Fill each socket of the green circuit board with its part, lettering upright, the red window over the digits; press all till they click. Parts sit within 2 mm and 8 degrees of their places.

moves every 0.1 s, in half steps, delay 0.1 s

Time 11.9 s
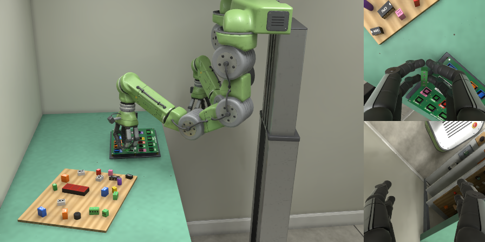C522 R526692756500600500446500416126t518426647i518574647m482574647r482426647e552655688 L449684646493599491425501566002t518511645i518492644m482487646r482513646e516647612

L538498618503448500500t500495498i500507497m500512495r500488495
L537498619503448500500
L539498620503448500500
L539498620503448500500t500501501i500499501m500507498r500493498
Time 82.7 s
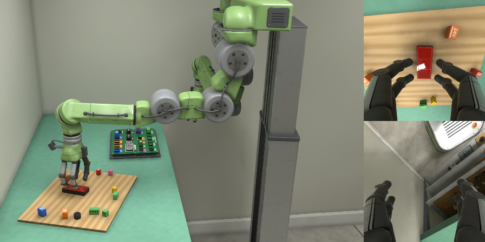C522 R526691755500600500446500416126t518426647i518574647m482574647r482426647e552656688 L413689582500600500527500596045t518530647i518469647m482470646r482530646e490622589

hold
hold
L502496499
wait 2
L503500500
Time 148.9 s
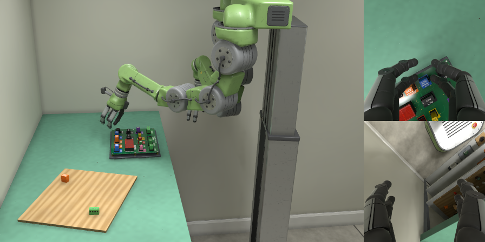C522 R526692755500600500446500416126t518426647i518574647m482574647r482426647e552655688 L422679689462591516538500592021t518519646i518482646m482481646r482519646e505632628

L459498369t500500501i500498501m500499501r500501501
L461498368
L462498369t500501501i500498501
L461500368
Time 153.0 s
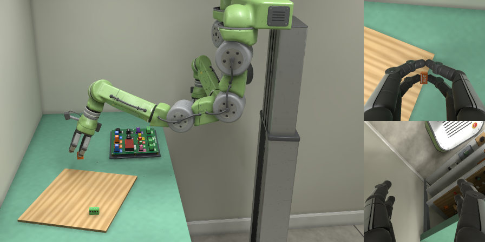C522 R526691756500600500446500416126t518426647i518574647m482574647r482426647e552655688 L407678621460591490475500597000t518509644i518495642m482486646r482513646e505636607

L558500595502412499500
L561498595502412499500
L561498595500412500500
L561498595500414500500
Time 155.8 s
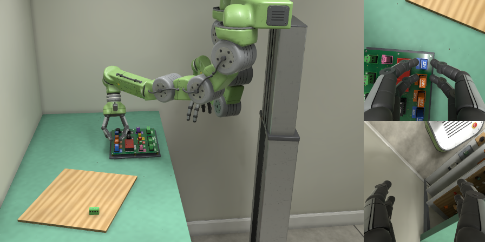C522 R526692756500600500446499416126t518426647i518574647m482574647r482426647e552655688 L437683657509593463403500474022t518519646i518481647m482481647r482519646e494624632

L503496369507456502500
L504500371507456502500
L504500371508454504500
L504500371507454505500
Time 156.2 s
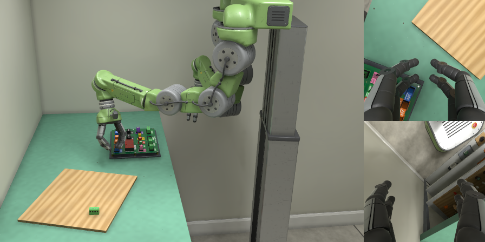C522 R526692755500600500446500416126t518426647i518574647m482574647r482426647e552655688 L437682635516595472414500449022t518519646i518481647m482481647r482519646e497627619

L504500371507454505500
L504502371504456505500
L506502373504456505500
L505500375503456507500
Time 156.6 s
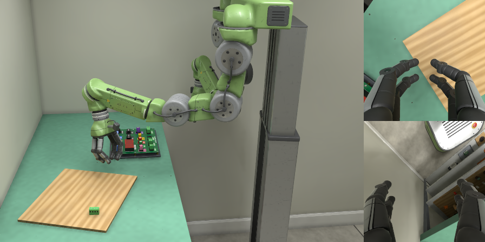C522 R526692755500600500446500416126t518426647i518574647m482574647r482426647e552655688 L438682605520597484438500422022t518519646i518481647m482481647r482519646e502632601

L504500377503456507500
L504500377503456507500
L504500377502456509500
L504502377500456510500
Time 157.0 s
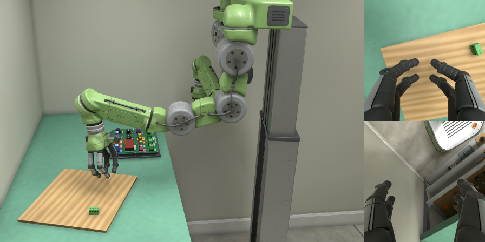C522 R526692755500600500446500416126t518426647i518574647m482574647r482426647e552655688 L439682583518598493462501407022t518519646i518481647m482481647r482519646e503634592

L503502379500456510500
L502508388499458508500
L502514403501464507500
L502524432499476506500
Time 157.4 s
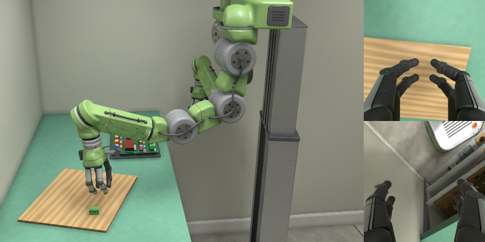C522 R526691755500600500446500416126t518426647i518574647m482574647r482426647e552655688 L439683558513599499493500400022t518519646i518481647m482481647r482519646e503638582

L502528460498486504500
L500520484
L500506497498498501500
hold
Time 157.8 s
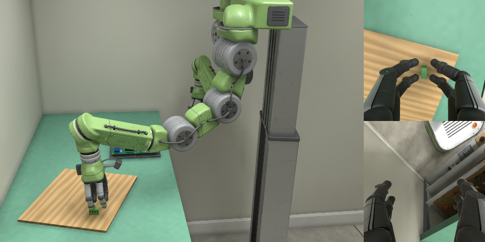C522 R526691755500600500446500416126t518426647i518574647m482574647r482426647e552655688 L439689548511599501505500400022t518519646i518481647m482481647r482519646e502641577

hold
hold
L503498500
L503504500
L503514500
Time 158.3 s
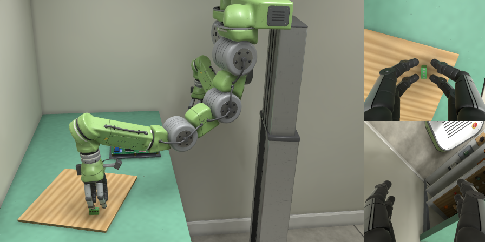C522 R526691755500600500446500416126t518426647i518574647m482574647r482426647e552655688 L439689548510599501506500400022t518519646i518481647m482481647r482519646e502641577

L503524500t500499500i500502500m500501500r500499500
L501526502t500496499i500507498m500507498r500494498
L501522502t500498500i500503500m500502500r500498500
L503512500t500496500i500504500m500504500r500496500
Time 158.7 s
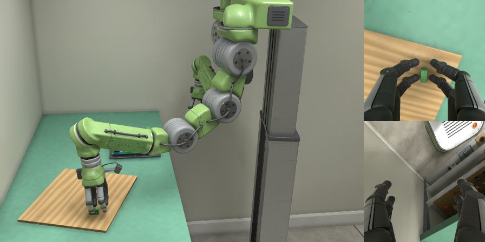C522 R526691755500600500446500416126t518426647i518574647m482574647r482426647e552655688 L439694548511599501506500400016t518517646i518485646m482484646r482516646e503644577

L503504500t500496501m500502501r500497501
Lt500498499i500504499m500503499r500497499
Lt500495498i500509497m500509497r500492497
Lt500499500i500500501m500501500r500499500
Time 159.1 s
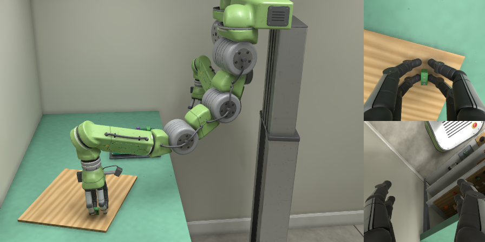C522 R526691755500600500446500416126t518426647i518574647m482574647r482426647e552655688 L439695548510599501506500400009t518514646i518488646m482486646r482514646e503644578

L503486503500502500500i500497501r500499501
L503462507
L510446528500508500500
L518440560500518500500r500498500
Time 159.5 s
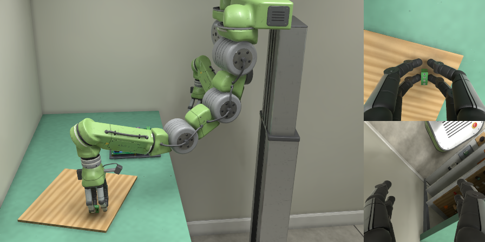C522 R526691755500600500446500416126t518426647i518574647m482574647r482426647e552655688 L439690549510599500504500400009t518513646i518487646m482486647r482514647e504642579

L525452592500528500500
L529472613500536500500m500502500r500497499
L532492620502538499500
L532498623502538499500
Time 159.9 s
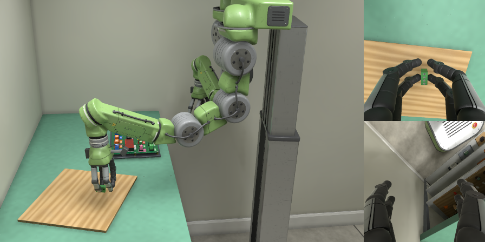C522 R526691755500600500446500416126t518426647i518574647m482574647r482426647e552655688 L443682566509600498487499401010t518513646i518487646m482486647r482514647e509640586

L532500623502538499500r500497499
L531500621502538499500m500503499
L531502621500538497500
L530500624502538499500
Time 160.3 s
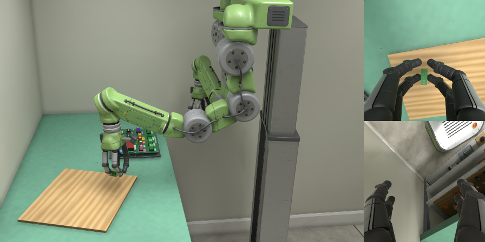C522 R526691755500600500446500416126t518426647i518574647m482574647r482426647e552655688 L449682591509600495461499408010t518513646i518487646m482486647r482513647e518641595

L530500624502540499500
L529500623502540499500m500504499
L529502623502538499500
L529500623503538500500
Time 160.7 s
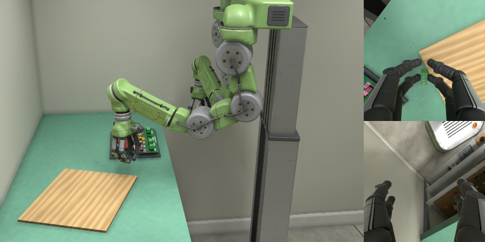C522 R526692755500600500446500416126t518426647i518574647m482574647r482426647e552655688 L455682616508599492437499423010t518513646i518487646m482486647r482513647e521641602

L529500623503538500500m500504498r500497498
L529498623502538499500
L529500623502538499500
L528498624503538500500
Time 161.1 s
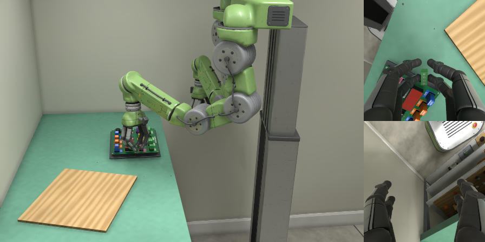C522 R526692755500600500446500416126t518426647i518574647m482574647r482426647e552655688 L460682642506599490418499442010t518513646i518487646m482487647r482514646e521640610

L529500626503538500500r500496499
L528498624503538500500
L527504620503536500500
L524512609503534500500r500495499
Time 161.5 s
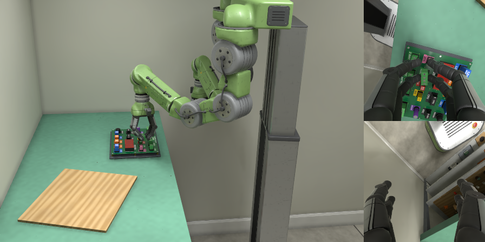C522 R526692756500600500446500416126t518426647i518574647m482574647r482426647e552655688 L466682671503599489405500470010t518513646i518487646m482487647r482514647e516639626

L520524586503526500500
L513532551503516500500
L506530523503508500500
hold
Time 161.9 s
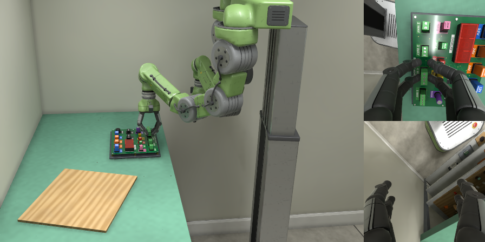C522 R526692756500600500446500416126t518426647i518574647m482574647r482426647e552655688 L469687686502599489401500485010t518513646i518487646m482487647r482513647e515640634

hold
hold
hold
L502500499
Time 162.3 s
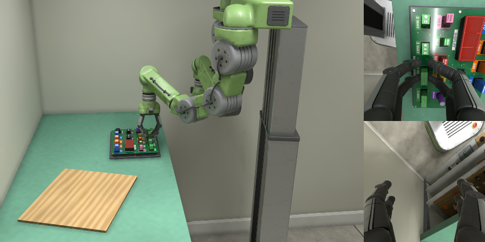C522 R526692755500600500446500416126t518426647i518574647m482574647r482426647e552655688 L469689687501599490401500486010t518513646i518487646m482487647r482513647e515641634

L502502499
L500506497r500495498
L500508497m500505498
L500508497
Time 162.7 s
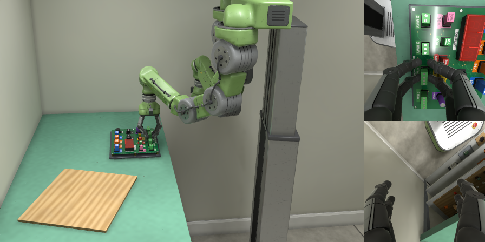C522 R526692756500600500446500416126t518426647i518574647m482574647r482426647e552655688 L469690687502599490401500486010t518513646i518487646m482486647r482513647e515641634

L502504499t500503500i500498500m500502498r500498498
L502502499m500502499
Lt500504500i500496500m500499499r500501499
Lr500502499
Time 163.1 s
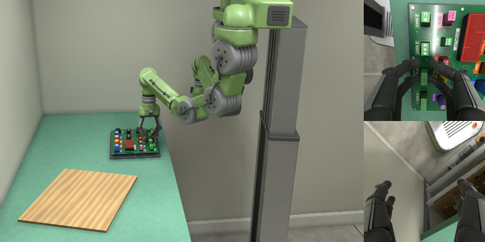C522 R526692756500600500446500416126t518426647i518574647m482574647r482426647e552655688 L469691687502599490401500486014t518515646i518485646m482486646r482514646e515641634

Lm500498500r500502500
Lr500502500
L503488497500492500500m500498501r500502501
L504464499500480500500m500498501r500502501
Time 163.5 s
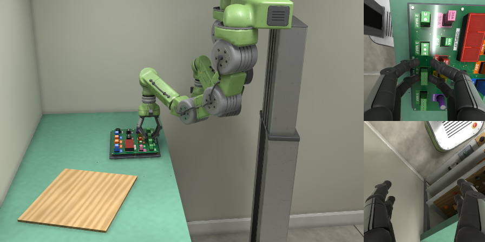C522 R526692756500600500446500416126t518426647i518574647m482574647r482426647e552655688 L469691687502599490401500486018t518517646i518482646m482484646r482516645e515641634

L507456499500458500500t500495500i500505500m500504501r500497501
L511466501500432500500
L512486503500418500500t500495500i500505500r500496500
L509496505500416500500t500498499i500504499m500504498r500496499
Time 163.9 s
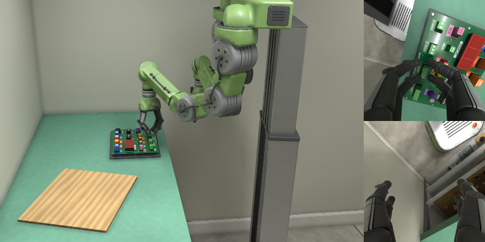C522 R526692756500600500446500416126t518426647i518574647m482574647r482426647e552655688 L471684688505599491413500451010t518513646i518486647m482487647r482514647e515639634

L509506505500428500500t500494497i500510496m500511495r500490496
L508510504500446500500t500500501i500501500m500501500r500499500
L506510501500466500500t500498501i500502501m500502501r500498501
Lt500498502i500500502m500500502r500499502
